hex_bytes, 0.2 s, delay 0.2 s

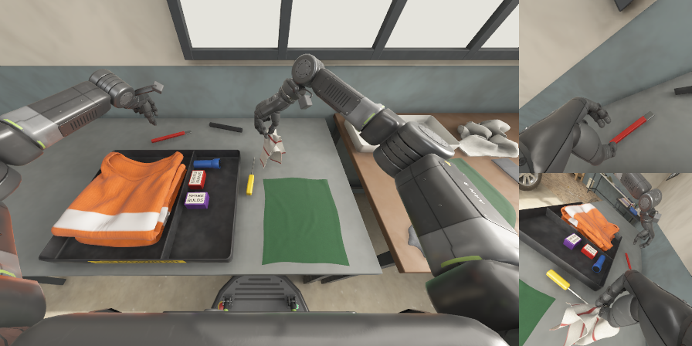R 25 400 471, 0 100 0, -100 0 0, 0, tips 14 37 125, 25 47 125, 7 51 125, -10 43 56, -22 42 51. L -409 408 572, -4 99 14, 33 14 -93, 34, tips 15 -22 124, 24 -71 125, 6 -71 125, -10 -41 66, -22 -39 59. Base. Head 0 50. Camera 559, 0 80 60, 100 0 0

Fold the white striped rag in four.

7EC7188D1800800800FFF800800800800800800800800800800800800800800800800800800800800800A49800800800800800800800800800800800800800800800800800800800800
